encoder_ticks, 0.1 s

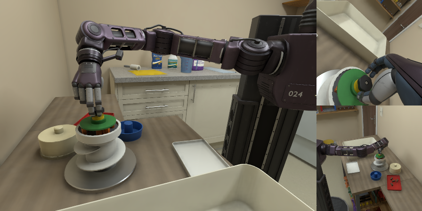R joints 59 105 -63 70 131 -70 -63, 315 -587 982, 1 0 -100, 92 39 1, 40, tips 13 13 104, 20 65 105, 5 65 105, -8 34 56, -18 33 50. Torso joints 607. Base. Camera 680 -365 1139, -93 -16 -34, -18 98 4
2722,3245,1329,2843,3536,1248,1336,40,13,13,104,20,65,105,5,65,105,-8,34,56,-18,33,50,607,0,0,2048

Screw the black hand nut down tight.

2721,3246,1328,2845,3534,1249,1336,40,13,12,104,20,65,105,5,66,105,-8,34,56,-18,33,50,607,0,0,2048
